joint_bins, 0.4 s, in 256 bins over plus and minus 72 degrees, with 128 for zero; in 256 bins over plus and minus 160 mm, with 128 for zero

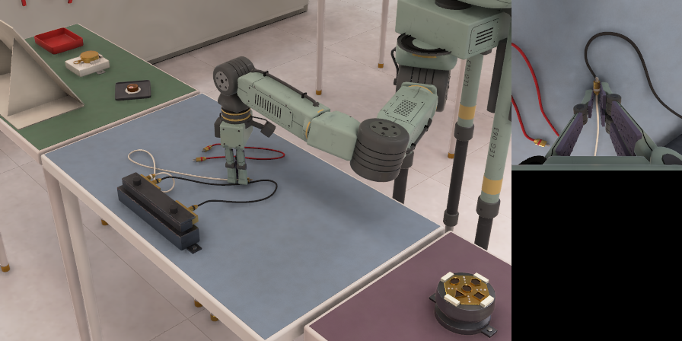R joints -35 94 81 117 -98 -96 -32, 618 -174 21, 0 0 -100, 78 63 0, 10. Torso joints 591. Base. Camera 1411 983 938, -49 -68 -54, -80 60 -2

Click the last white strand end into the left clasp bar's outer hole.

128 130 127 128 126 128 128 0 129 128 128 128
